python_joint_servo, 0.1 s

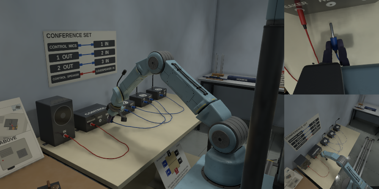R joints 10 50 3 83 2 26 -27, 736 -77 62, 43 4 -90, 9 -100 0, 14. Torso joints 468. Base. Camera -127 803 568, 56 -78 -27, -81 -58 0
arm.servo_j([0.176, 0.879, 0.057, 1.445, 0.039, 0.452, -0.480])
arm.gripper.move(0.014)
torso.move(0.468)
base.move(0.000, 0.000, 0.000)

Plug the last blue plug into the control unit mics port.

arm.servo_j([0.129, 0.906, -0.003, 1.381, 0.043, 0.483, -0.414])
arm.gripper.move(0.000)
